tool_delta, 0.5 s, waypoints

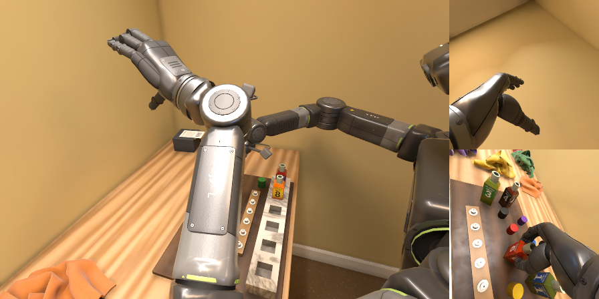R -8 491 577, 0 100 1, -88 0 -47, 36, tips 15 21 124, 24 72 125, 6 72 126, -10 40 66, -21 39 60. L -161 87 449, -74 34 58, 27 94 -21, 96, tips 15 12 123, 21 -106 124, 4 -106 125, -13 -107 122, -28 -104 102. Camera 574, -1 49 87, 100 2 0

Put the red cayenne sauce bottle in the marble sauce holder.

R511490479500500509479t502528493i499485497m499487495r500500495l501501496 L500500500
